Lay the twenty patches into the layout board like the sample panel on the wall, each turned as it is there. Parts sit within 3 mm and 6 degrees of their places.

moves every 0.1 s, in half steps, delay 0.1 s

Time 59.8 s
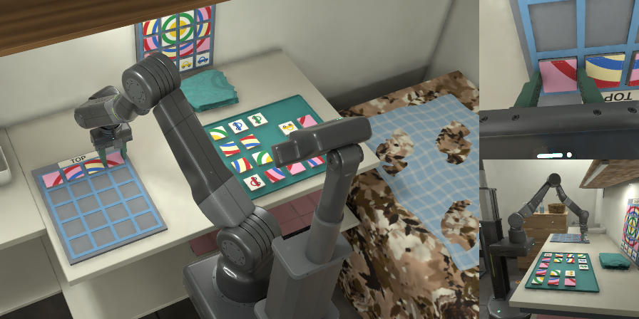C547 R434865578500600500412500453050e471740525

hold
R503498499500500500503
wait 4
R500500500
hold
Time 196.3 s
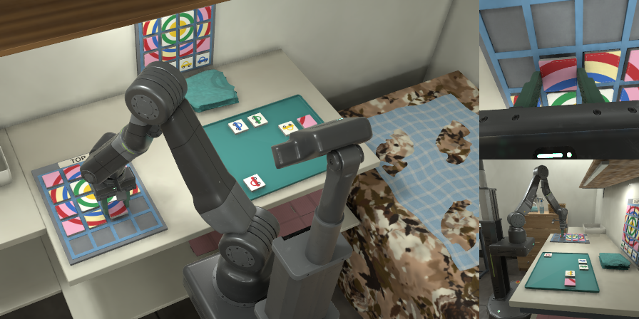C547 R442862529500600500412500453050e476723498

R502514501
R503510499
R503506499
hold
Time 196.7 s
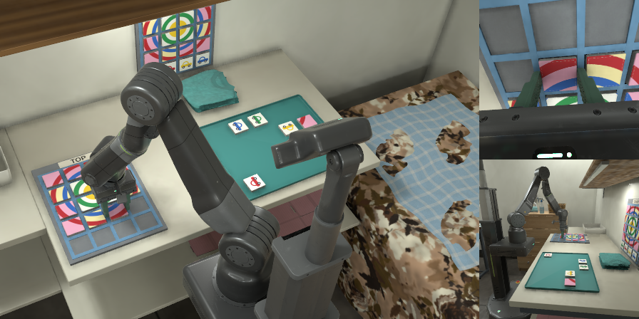C547 R442865529500600500412500453050e474725499

hold
hold
R500500500500500500503
hold
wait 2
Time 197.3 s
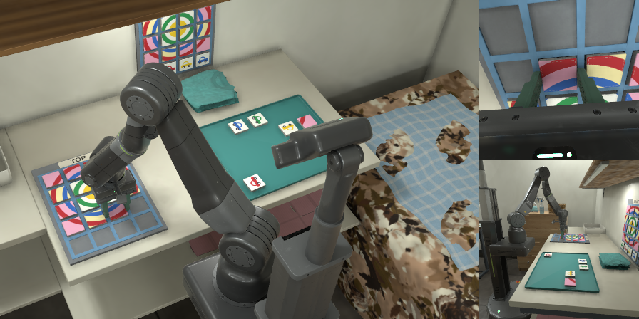C547 R442865530500600500412500453050e474725499

hold
hold
R503498499
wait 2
R503480499
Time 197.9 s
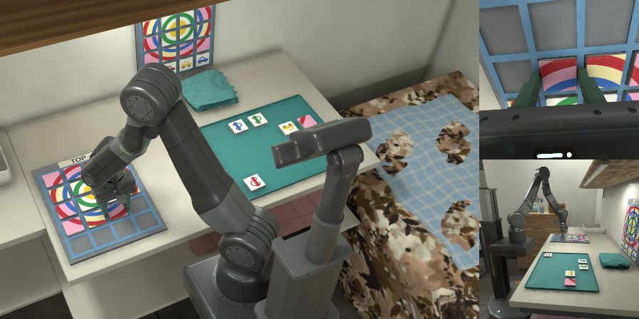C547 R442865529500600500412500453053e474725499

R507462503
R529446518
R554442536
R575454553
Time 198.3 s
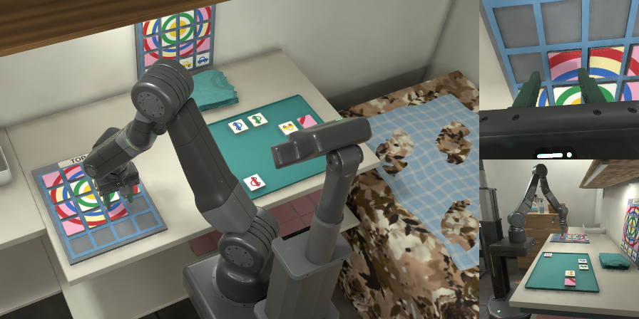C547 R446857532500600500412500453053e480721498

R587472560
R591486565
R593494566
R594500564
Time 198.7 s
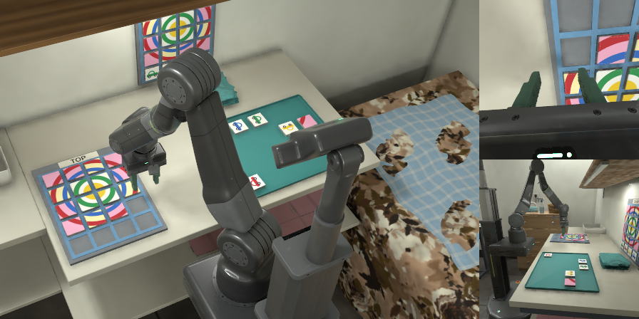C547 R464852545499600499412499453053e493717502

R594500564
R593500566
R593500566501498498500
R591500565
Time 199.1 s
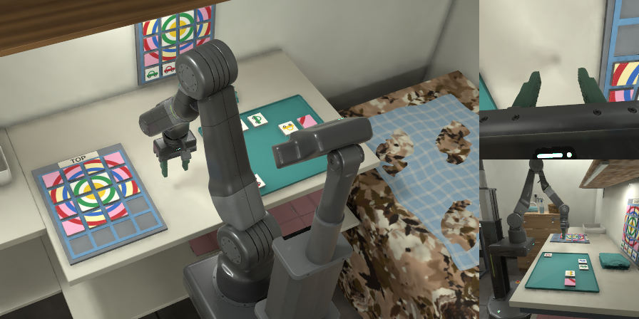C547 R483852559499600499412499453053e501716510

R591500565
R593500566
R593500566
R593500566
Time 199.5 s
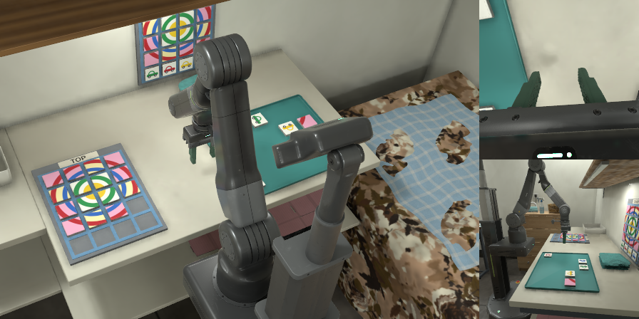C547 R503851573500600499412499452053e509717518

R591500565
R591500565
R591500565
R591500565503498499500
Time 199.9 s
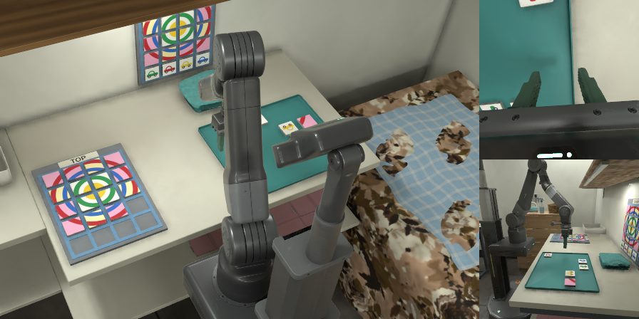C547 R522851587500600499412499452053e518721528

R591500565
R591500565
R592498563
R590498562
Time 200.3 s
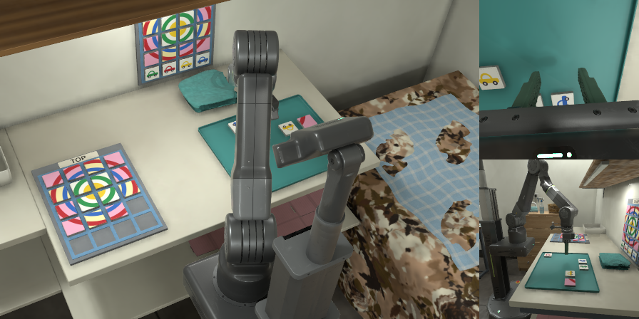C547 R542852601500600500413500451053e527726537

R590498562
R589500564
R589500564
R588504561
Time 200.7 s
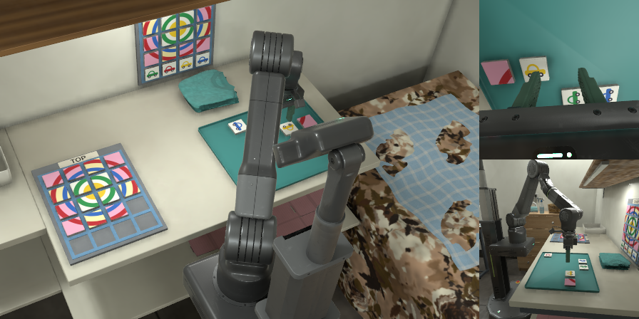C547 R561852615500600500413500451053e537733546

R587510560
R580522555
R567530547
R542534528
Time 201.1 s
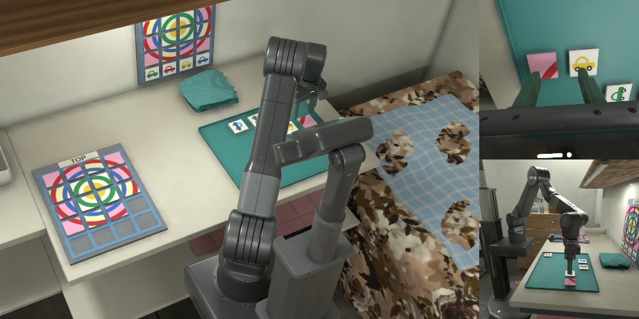C547 R579856628500600500413500451053e547744556

R521530512
R505516503
hold
hold
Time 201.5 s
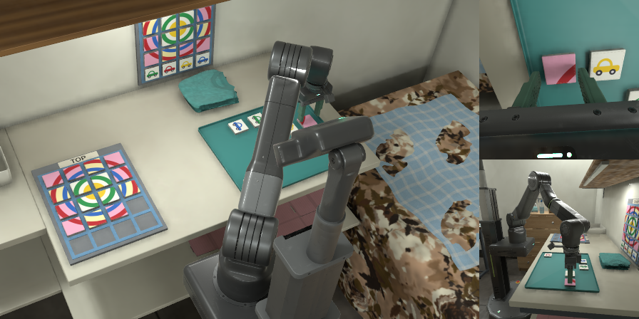C547 R584861631500600500413500451053e551751561

hold
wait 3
R497498496
hold
hold
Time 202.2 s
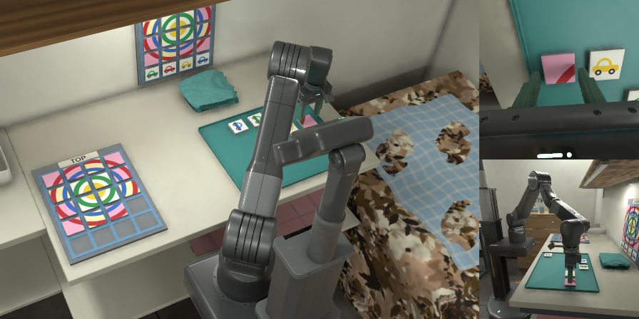C547 R583861631500600500413500451053e551751561

hold
R499504497500498500505
R499514497
R499520497
R499520497
